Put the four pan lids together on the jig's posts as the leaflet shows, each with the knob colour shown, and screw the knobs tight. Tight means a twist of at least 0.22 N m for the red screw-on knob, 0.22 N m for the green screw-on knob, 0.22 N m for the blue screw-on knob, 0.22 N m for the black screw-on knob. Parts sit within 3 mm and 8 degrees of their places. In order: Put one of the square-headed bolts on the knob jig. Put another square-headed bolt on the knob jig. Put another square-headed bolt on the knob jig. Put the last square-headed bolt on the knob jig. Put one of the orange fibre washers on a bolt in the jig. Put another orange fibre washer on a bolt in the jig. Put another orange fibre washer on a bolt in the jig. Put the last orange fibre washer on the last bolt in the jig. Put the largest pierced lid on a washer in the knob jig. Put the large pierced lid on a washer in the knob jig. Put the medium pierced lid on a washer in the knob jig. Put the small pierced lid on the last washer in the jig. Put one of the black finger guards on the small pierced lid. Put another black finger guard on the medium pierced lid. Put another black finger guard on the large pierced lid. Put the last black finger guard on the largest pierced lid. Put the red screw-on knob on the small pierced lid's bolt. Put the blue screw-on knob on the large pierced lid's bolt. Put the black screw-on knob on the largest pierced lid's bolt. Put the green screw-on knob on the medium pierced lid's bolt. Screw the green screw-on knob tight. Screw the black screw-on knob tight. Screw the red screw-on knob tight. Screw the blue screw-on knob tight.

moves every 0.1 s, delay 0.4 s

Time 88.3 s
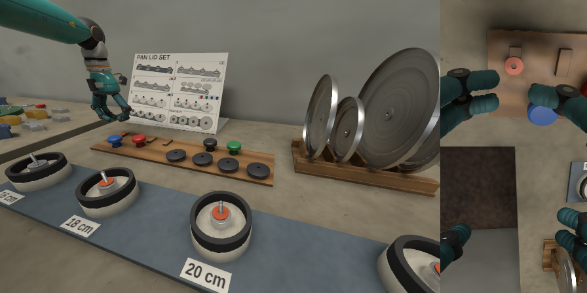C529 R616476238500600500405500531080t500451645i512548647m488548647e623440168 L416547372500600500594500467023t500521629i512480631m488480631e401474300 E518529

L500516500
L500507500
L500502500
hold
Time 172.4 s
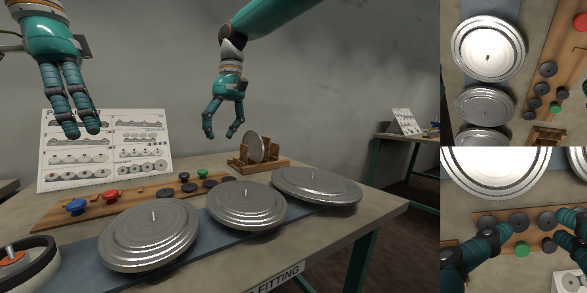C514 R506519356495600498408494461038t500491645i512546647m488546647e562443309 L444509318518598509449502586126t500575645i512426647m488426647e399464248 E476514

B530463500
B529463500
B528464499
B527465499
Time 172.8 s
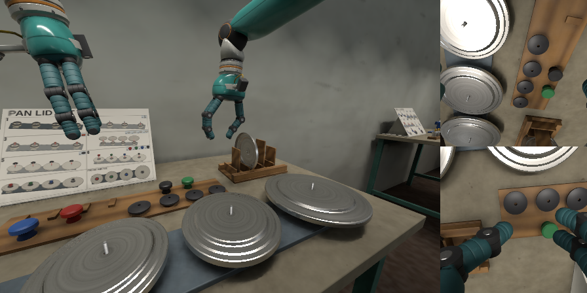C514 R506520356495600498408494461038t500491645i512546647m488546647e562443308 L444509318518598509449502586126t500575645i512426647m488426647e399464248 E476514

B525467500
B524469500
B522471500
B520474499
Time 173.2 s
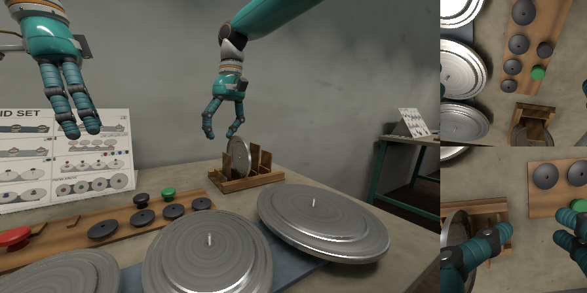C514 R506520356495600498408494461038t500491645i512546647m488546647e562443308 L444509318518598509449502586126t500575645i512426647m488426647e399464248 E476514

B517477499
B515480500
B513484500
B510487500
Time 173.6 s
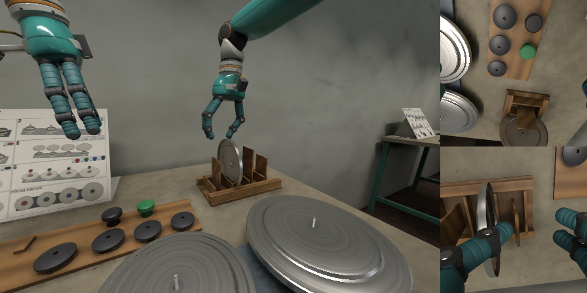C514 R506520356495600498408494461038t500491645i512546647m488546647e562443308 L444509318518598508449502586126t500575645i512426647m488426647e399464247 E476514

B507491500
B505494500
hold
hold
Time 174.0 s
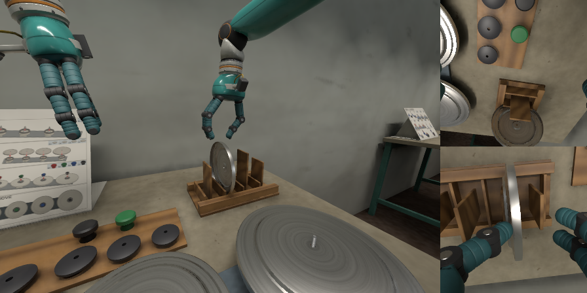C514 R506520356495600498408494461038t500491645i512546647m488546647e562443308 L444509318518598508449502586126t500575645i512426647m488426647e399464247 E476514

hold
hold
hold
R500502501
